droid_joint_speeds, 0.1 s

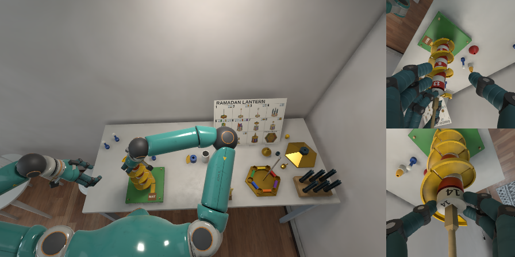R joints 123 49 -69 121 96 -74 -43, 383 52 308, 23 35 -91, -82 57 1, 33, tips 0 -26 145, 12 25 146, -12 25 147. L joints 106 107 -48 139 -55 75 100, 327 201 343, 24 -35 -91, 82 57 0, 51, tips 0 34 145, 12 -33 147, -12 -34 147. Torso joints 433. Base. Camera -16 -199 1112, 57 -2 -82, -6 -100 -1

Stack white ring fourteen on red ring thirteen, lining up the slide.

[-0.01, 0.00, -0.01, 0.01, -0.02, 0.01, 0.01, 0.85, 0.000, 0.000, 0.000, 0.000, 0.000, 0.000, 0.000, 0.000, 0.000, 0.00, 0.00, 0.00, 0.00, 0.00, 0.00, 0.00, 0.60, 0.000, 0.000, 0.000, 0.000, 0.000, 0.000, 0.000, 0.000, 0.000, 0.000, 0.000, 0.000, 0.00]
